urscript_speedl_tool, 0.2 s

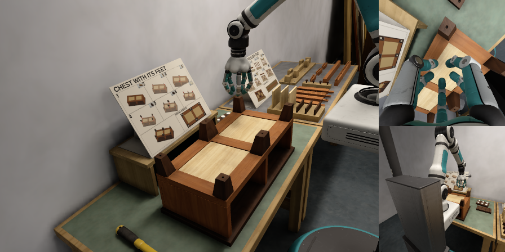R 159 416 1091, -5 100 3, 53 5 -85, 36, tips 0 -26 146, 25 -8 146, 15 21 146, -15 21 146, -25 -8 146. Base. Camera 1457, -5 46 89, 99 11 0

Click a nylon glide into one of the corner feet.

speedl(in_tool([0.103, -0.250, 0.013, -0.06, 0.02, 0.47]), a=5)
rq_move(192)
set_thumb([0.000, 0.000, 0.000])
set_index([0.000, 0.000, 0.000])
set_middle([0.000, 0.000, 0.000])
set_ring([0.000, 0.000, 0.000])
set_little([0.000, 0.000, 0.000])
set_base([0.000, 0.000, 0.00])
